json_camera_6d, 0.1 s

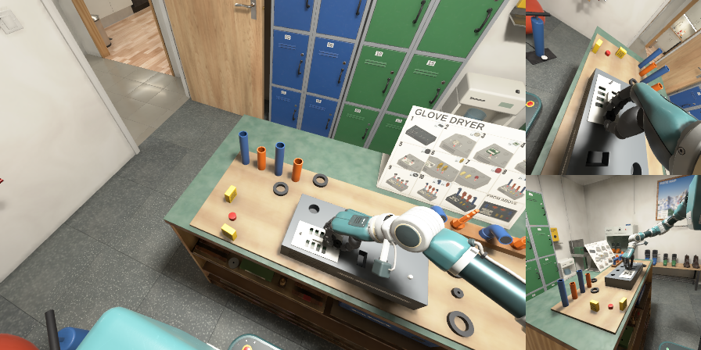R 201 182 638, 0 63 78, -78 -49 39, 17, tips 15 30 124, 24 62 126, 6 63 125, -10 43 56, -22 41 51. Base. Camera 732, 0 -62 -79
{"arm": {"position": [0.201, 0.182, 0.638], "rotation": [-0.625, 0.607, -0.491, -0.780, -0.488, 0.391], "gripper": 0.017, "thumb": [0.015, 0.030, 0.124], "index": [0.024, 0.062, 0.126], "middle": [0.006, 0.063, 0.125], "ring": [-0.010, 0.043, 0.056], "little": [-0.022, 0.041, 0.051]}, "base": [0.000, 0.000, 0.000]}

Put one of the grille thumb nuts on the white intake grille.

{"arm": {"position": [0.201, 0.187, 0.643], "rotation": [-0.625, 0.607, -0.490, -0.781, -0.487, 0.391], "gripper": 0.002, "thumb": [0.017, 0.045, 0.120], "index": [0.023, 0.053, 0.123], "middle": [0.006, 0.056, 0.122], "ring": [-0.010, 0.043, 0.055], "little": [-0.021, 0.041, 0.051]}, "base": [0.000, 0.000, 0.000]}
